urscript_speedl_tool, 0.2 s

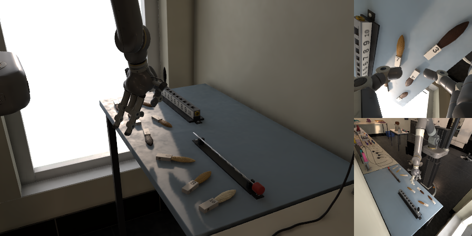R -109 426 1050, 8 95 32, -63 30 -72, 43, tips 0 -35 158, 30 125 157, 0 32 160, -30 122 159. Camera 500, -1 40 92, 100 2 0

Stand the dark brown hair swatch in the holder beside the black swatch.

speedl(in_tool([0.051, 0.068, -0.006, -0.11, -0.33, 0.64]), a=5)
rq_move(183)
set_thumb([0.000, 0.000, 0.000])
set_index([0.000, 0.000, 0.000])
set_middle([0.000, 0.000, 0.000])
set_ring([0.000, 0.000, 0.000])
